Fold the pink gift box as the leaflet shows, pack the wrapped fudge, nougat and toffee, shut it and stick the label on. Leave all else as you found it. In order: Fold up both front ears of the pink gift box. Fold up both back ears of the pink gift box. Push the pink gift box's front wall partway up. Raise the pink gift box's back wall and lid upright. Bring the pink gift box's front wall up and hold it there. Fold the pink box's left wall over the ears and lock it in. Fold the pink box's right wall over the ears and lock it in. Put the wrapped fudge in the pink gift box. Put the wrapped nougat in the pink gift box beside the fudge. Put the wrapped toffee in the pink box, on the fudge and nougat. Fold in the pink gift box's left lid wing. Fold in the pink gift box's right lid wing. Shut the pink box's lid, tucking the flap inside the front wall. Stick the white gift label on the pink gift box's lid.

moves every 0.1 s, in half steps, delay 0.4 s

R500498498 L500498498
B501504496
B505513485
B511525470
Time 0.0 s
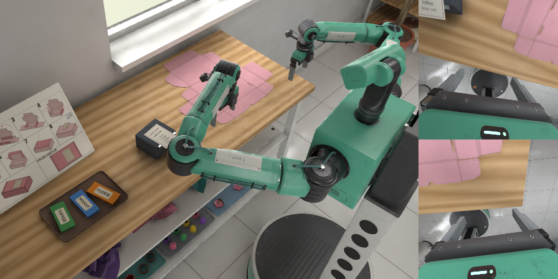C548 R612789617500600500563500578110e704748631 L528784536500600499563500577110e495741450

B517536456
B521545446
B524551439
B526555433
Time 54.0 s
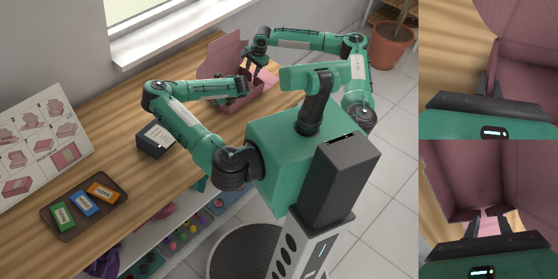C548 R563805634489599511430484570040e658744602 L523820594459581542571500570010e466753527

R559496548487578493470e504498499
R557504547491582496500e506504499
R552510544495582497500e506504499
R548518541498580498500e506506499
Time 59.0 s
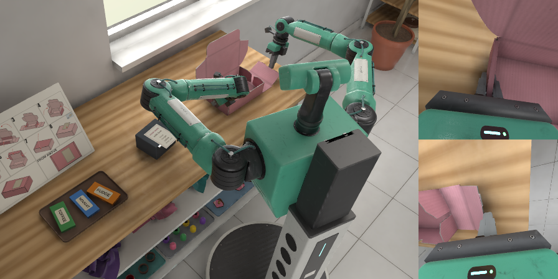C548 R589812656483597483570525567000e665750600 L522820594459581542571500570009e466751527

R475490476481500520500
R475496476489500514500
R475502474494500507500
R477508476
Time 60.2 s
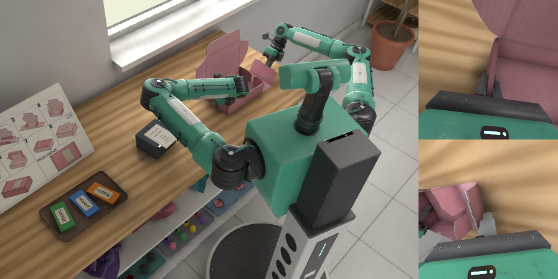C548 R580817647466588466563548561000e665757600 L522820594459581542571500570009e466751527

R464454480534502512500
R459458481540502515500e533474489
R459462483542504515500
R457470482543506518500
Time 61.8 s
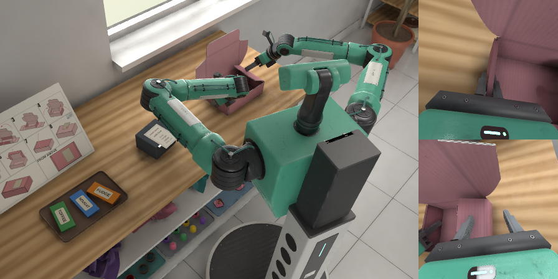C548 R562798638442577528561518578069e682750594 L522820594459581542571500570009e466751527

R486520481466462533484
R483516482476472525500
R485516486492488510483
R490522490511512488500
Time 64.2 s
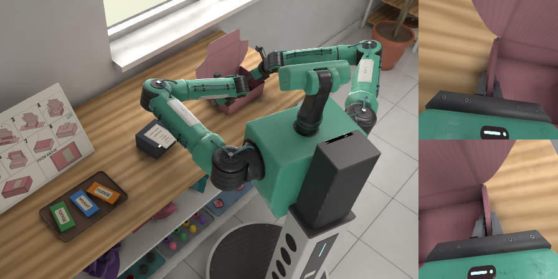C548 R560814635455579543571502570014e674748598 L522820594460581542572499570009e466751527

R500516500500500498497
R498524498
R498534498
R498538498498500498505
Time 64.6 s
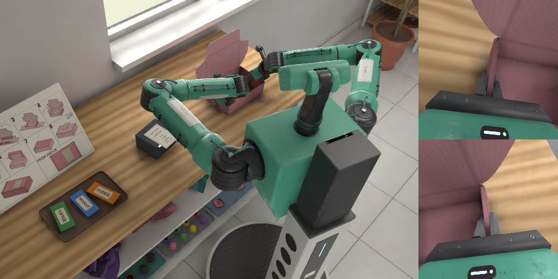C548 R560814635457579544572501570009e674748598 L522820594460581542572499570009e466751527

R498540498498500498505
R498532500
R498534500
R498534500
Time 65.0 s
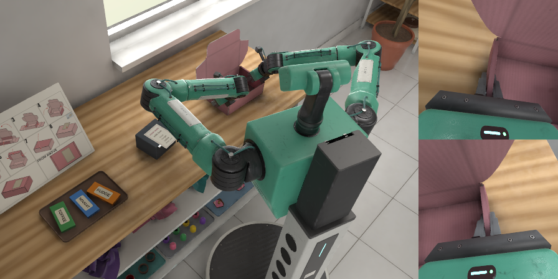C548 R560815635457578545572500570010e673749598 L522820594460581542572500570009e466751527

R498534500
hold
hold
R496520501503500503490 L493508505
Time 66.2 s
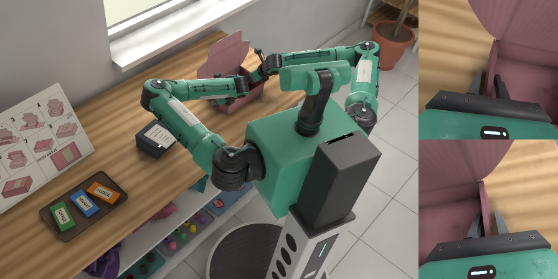C548 R560817635458580543572500570030e672750598 L522819594459580543572499570030e466751527

R518408483500502498500 L517384471497500495534e492438488
R519406486498502498500 L501404459483500482500
R522412495498498500500 L478438452466500468500
R531432519501484504500 L458470448453500455500
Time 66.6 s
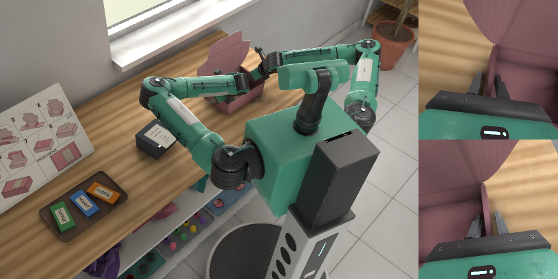C548 R561813634458580543572500570030e673748598 L522813594459580543572500570030e465749526

R542448542506470510500 L447486441448500450500
R551462556508464512500 L439488431458498458500
R551466558510464512470e551512472 L431480421472496469500e436512416
R541472548508470512500 L423474411485494484500
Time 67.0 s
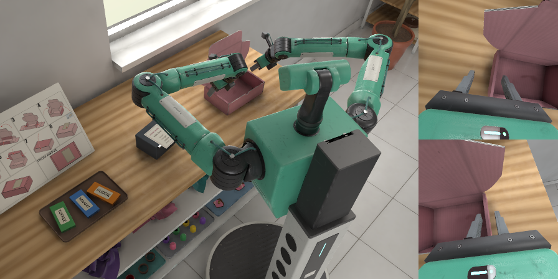C548 R566793633457580542570500571030e680740595 L521795585473592528572500570064e459740520

R531478535506478510500 L417468402495490495500
R517488518503488505500 L418468400498490500500
L419470402498490500500
L418476400498490500500e461500379
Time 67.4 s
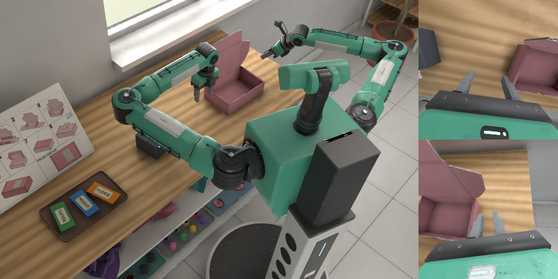C548 R577785645441574534550500586012e693741588 L507791570499600502570499571064e445744504

L416482398500492500500e471500373
R501500496 L414488397500494500500e477510364
L416494398498494500500e487512364
L416500398498492500500
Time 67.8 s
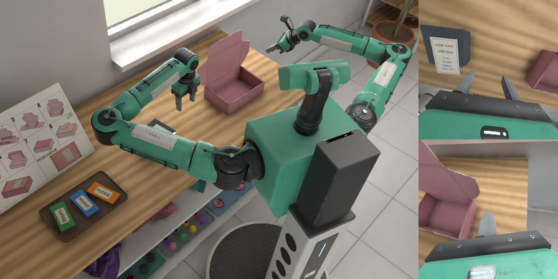C548 R580783649437571530544500590000e696743586 L490785549500600501565499576064e434744480

L416500398
L416500398500494502500
L418502400500494502500
L418510400498494500500
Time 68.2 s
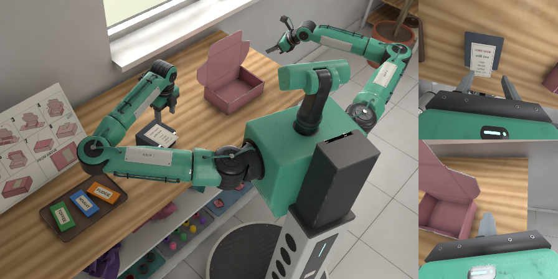C548 R580783648437571531544500590000e696743586 L472782528501600501561499579064e429745450

L419518402498494500500
L421530405500492502500
L423544405500490502500
Re498498502 L429558411498490502500e551512417
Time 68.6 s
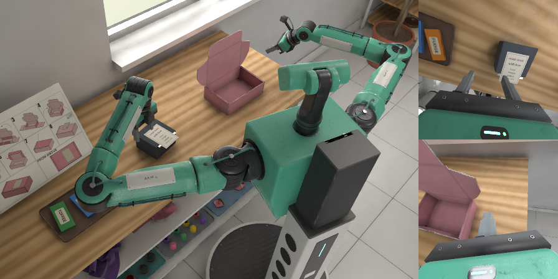C548 R580783648437571531544500590000e696743586 L454783506501600501558499582064e432749420

L431568415500492502500e550510429
L432572418500492500500e548504439
L438570421500492500500e541500452
L459568446500494502500e527498471
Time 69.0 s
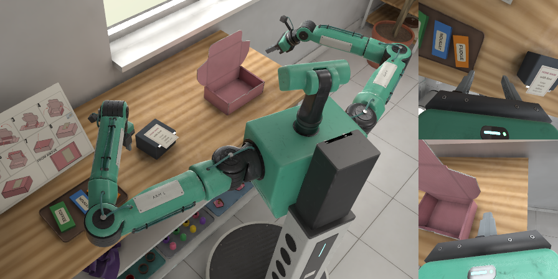C548 R580783648437571531544500590000e696743586 L437791486501600501553499585064e443752396

L481560475e510500490
L495536493
R502500500
hold
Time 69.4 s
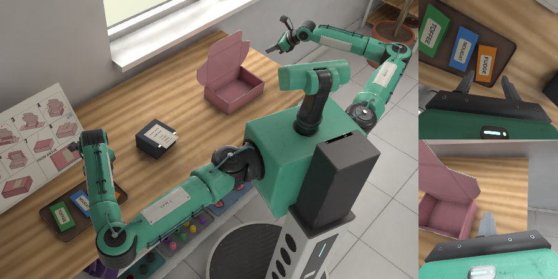C548 R580783648437571531544500590000e696743586 L423807469501600500548499588064e454753382

hold
L502498500
hold
R502498498
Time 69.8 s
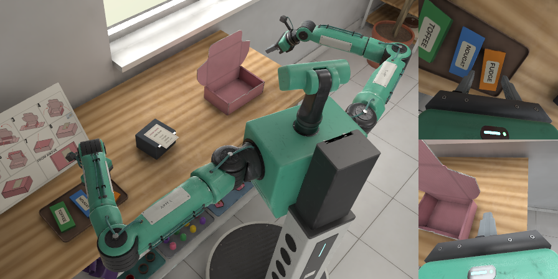C548 R580783649437571531544500590000e696743586 L421814467501600500547500588064e455753380

R503498497 L504496499
hold
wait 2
L499514504500496500500
L496528507500494500500
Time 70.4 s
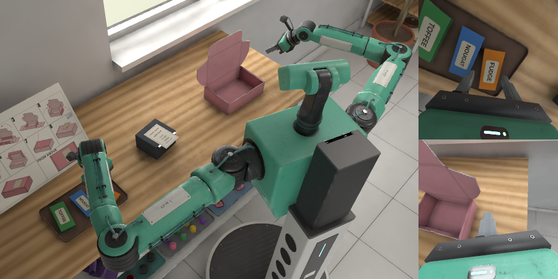C548 R580783648437571531544500590000e696743586 L421813467500600500547500588064e455753380

L499530506
L500526500
L500518498
L502510498
L502504498
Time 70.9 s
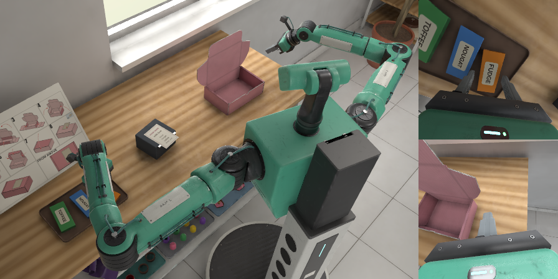C548 R580783648437571531544500590000e696743586 L421816468501600500545500589064e454753381

hold
hold
L500496500500500502478
hold
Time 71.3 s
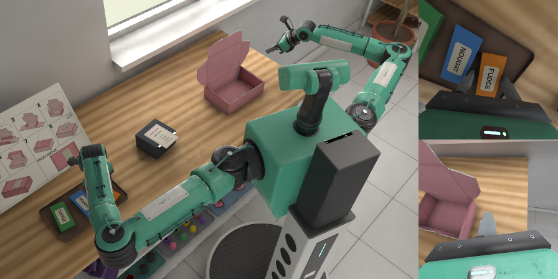C548 R580783648437571531544500590000e696743586 L421821468501600500545500589064e454753382

L502498498500500500500
hold
hold
hold
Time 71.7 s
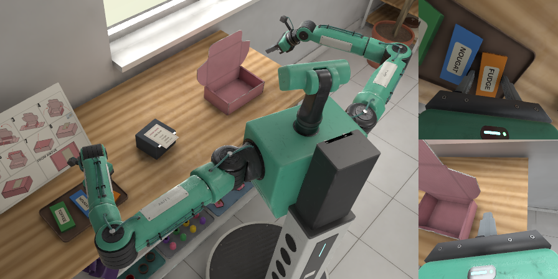C548 R580783648437571531544500590000e696743586 L421821468500600500545500589054e454753382

L502498498500500500490
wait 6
L500498498
hold
hold
hold
L502468498
L506434501
L523412524500502500500e489508514
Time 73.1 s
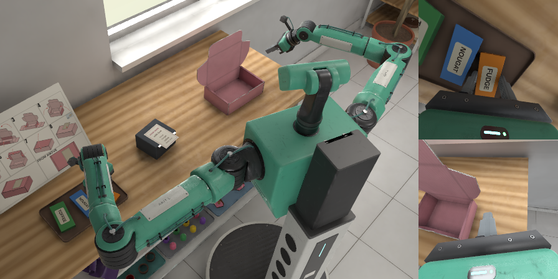C548 R580783648437571531544500590000e696743586 L421821468500600500545500589049e454752382

L543404548500506500500e473510531
L558412570500508500500
L570424583500508498500
L577430587500510498500
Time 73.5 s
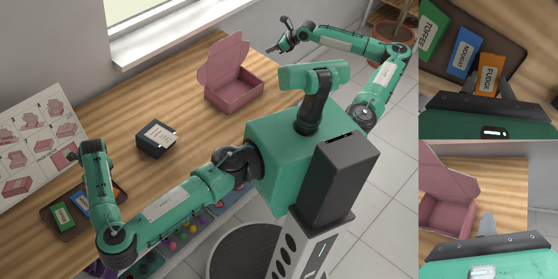C548 R580783648437571531544500590000e696743586 L422812469500600500545500589049e454752381

L579432589500510500500
L580440591500510500500
L581452596500510500500
L583470596500508498500e456480624
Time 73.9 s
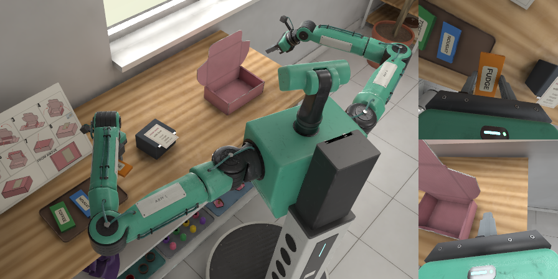C548 R580783648437571531544500590000e696743586 L434794484500600500550500587049e447753391

L587482599500506498500e463476629
L588490601502506500500e472474635
L586496601502506500500
L586498601500506498500
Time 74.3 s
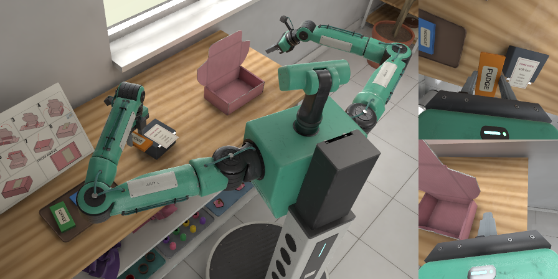C548 R580783648437571531544500590000e696743586 L451783505500600500556501583049e435750413

L586500601500508498500
L586506601502508500500
L585512598502506500500e526488635
L587520599502508498500
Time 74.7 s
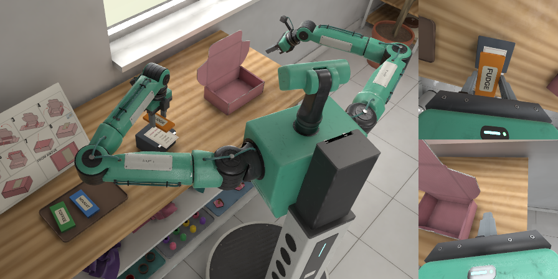C548 R580783648437571531544500590000e696743586 L470781527500600500560501580049e429745442

L583528598502510498500
L581536598502512500500
L579540595502512500500
L582538594502510498500e564512608
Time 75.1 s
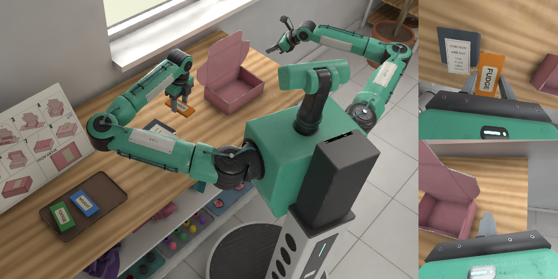C548 R580783648437571531544500590000e696743586 L489784549500600499564501577049e432743472

L584530594502506498500e570506601
L588518595502504500500
L588512593
L588508593
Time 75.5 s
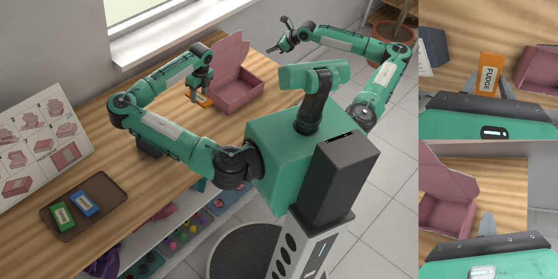C548 R580783649437571531544500590000e697743586 L507792570500600499570501571049e442745499

L588506593
L590504593e610502575
L587504591e614498566
L572504575e600500549
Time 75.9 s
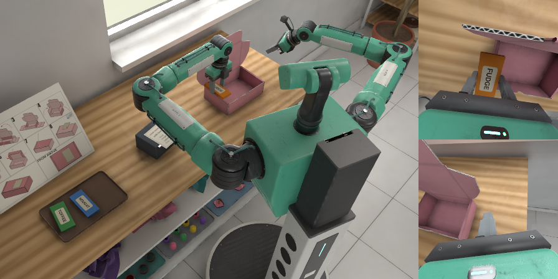C548 R580783649437571531544500590000e697742586 L526796591500600499572501570049e460745521

L551502556
L522500529
L502498509
hold
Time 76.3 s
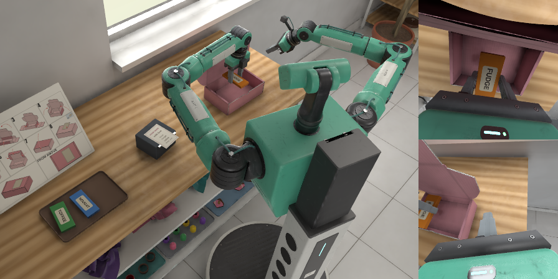C548 R580783649437571531544500590000e697742586 L546797610500600499572501570049e483746538

hold
hold
hold
L497498497
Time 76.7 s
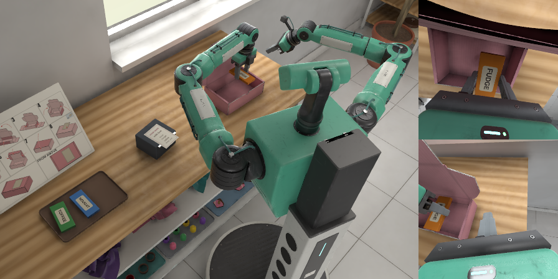C548 R580783649437571531544500590000e696743586 L551798616500600500572500570049e494746542

L495498497
hold
hold
hold
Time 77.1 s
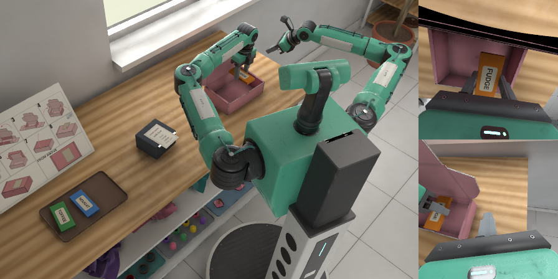C548 R580783649437571531544500590000e697743586 L551798616500600500572500570049e494746542

Re495488503 L498514500
L497534503
L499554504
L499566504
L500568502
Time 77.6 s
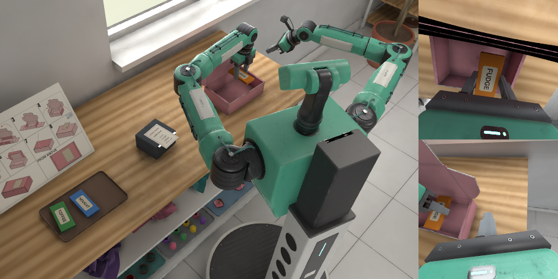C548 R580783649437571531544500590000e697743586 L551798616500600500572500570049e493746542

L498568500e506536499
L500548498e510526502
L500528498e506514499
L501514496
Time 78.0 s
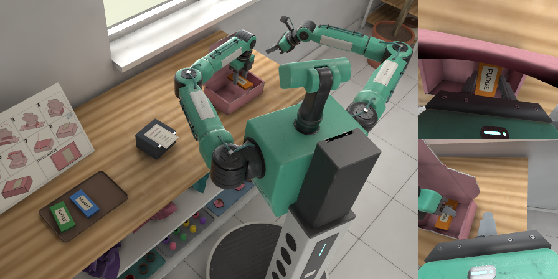C548 R580783649437571531544500590000e696741586 L550809618500600500572500570049e494752543

L499506496
hold
L498498498500500500510
hold
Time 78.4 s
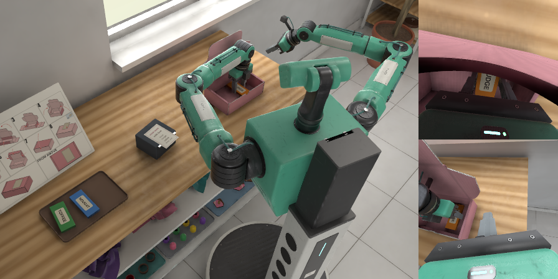C548 R580783649437571531544500590000e696741586 L551820618500600500572500570049e495757543

hold
hold
hold
hold
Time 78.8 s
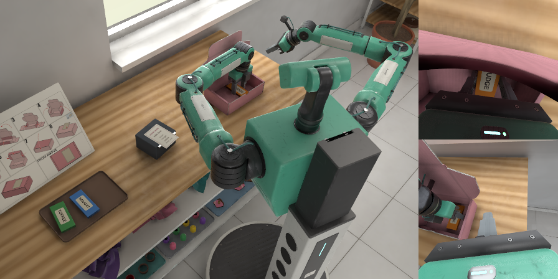C548 R580783649437571531544500590000e696741586 L550821618500600500572500570059e495758543

L498468498
L498434498
L499400496
L496384491500500498505e496438499
L472396467e461444483
L443428440
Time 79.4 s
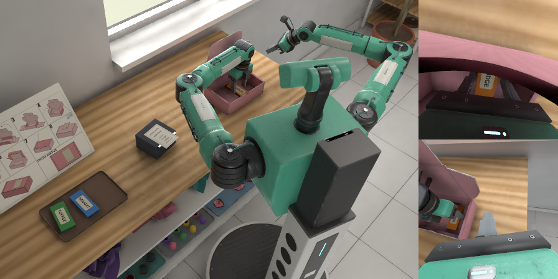C548 R580783649437571531544500590000e696741586 L550817618500600500572500570059e495757543

L420464419
L410488407
L409500402e395504430
L411502403e404502426
